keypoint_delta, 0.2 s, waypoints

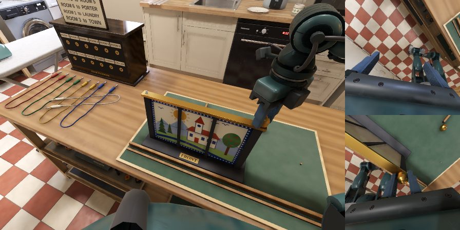R 222 298 280, 0 100 0, 90 0 44, 26. L -420 204 128, 0 100 0, 98 0 19, 110. Base. Head -11 45. Camera 1338, 0 71 71, 100 0 0

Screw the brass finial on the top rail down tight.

R502500499524500531476500470 L500500500 B500500500 E501500
